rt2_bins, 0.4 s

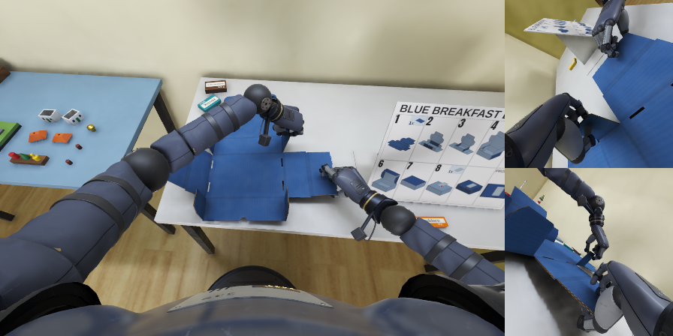R 437 -236 36, 51 34 -79, 66 44 61, 22, tips 16 21 106, 17 73 107, 6 44 74, -10 40 66, -21 39 60. L 593 -129 80, 31 -1 -95, 3 100 0, 0, tips 17 -39 105, 19 -53 107, 6 -46 62, -10 -43 55, -22 -42 51. Base. Head -1 58. Camera 119 -1 636, 53 -1 -85, -2 -100 0

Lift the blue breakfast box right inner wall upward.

0 127 129 128 128 128 128 197 128 128 128 128 128 128 128 128 128 128 128 128 128 128 128 128 127 114 128 128 128 254 125 138 136 126 118 138 128 128 128 128 128 128 128 128 128 128 128 128 128 128
